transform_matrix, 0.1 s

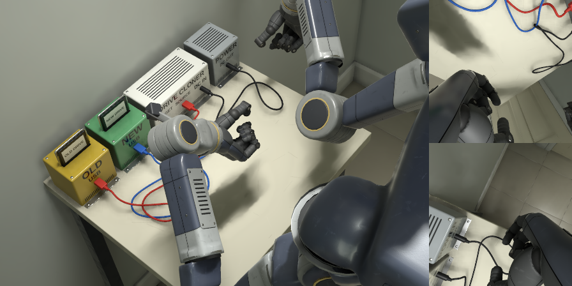R 560 -244 125, 29 64 -71, -1 -74 -67, 21, tips 17 22 107, 17 73 108, 7 44 73, -10 41 62, -22 39 58. L 434 -41 171, -6 -100 -6, 5 -6 100, 10, tips 18 -29 106, 18 -65 108, 6 -43 74, -10 -40 66, -21 -39 59. Base. Camera -90 576 1112, 45 -43 -78, -76 -65 -7
right matrix: 0.957 -0.012 0.291 0.560 -0.203 -0.744 0.637 -0.244 0.209 -0.668 -0.714 0.125; gripper: 0.021; thumb: 0.017 0.022 0.107; index: 0.017 0.073 0.108; middle: 0.007 0.044 0.073; ring: -0.010 0.041 0.062; little: -0.022 0.039 0.058
left matrix: 0.997 0.048 -0.062 0.434 -0.059 -0.062 -0.996 -0.041 -0.051 0.997 -0.059 0.171; gripper: 0.010; thumb: 0.018 -0.029 0.106; index: 0.018 -0.065 0.108; middle: 0.006 -0.043 0.074; ring: -0.010 -0.040 0.066; little: -0.021 -0.039 0.059
base: 0.000 0.000 0.000

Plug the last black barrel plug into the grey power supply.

right matrix: 0.959 -0.012 0.285 0.556 -0.199 -0.742 0.640 -0.243 0.203 -0.670 -0.714 0.130; thumb: 0.016 0.021 0.107; index: 0.016 0.073 0.108; ring: -0.010 0.041 0.064; little: -0.022 0.039 0.059
left index: 0.018 -0.065 0.107; little: -0.021 -0.040 0.059
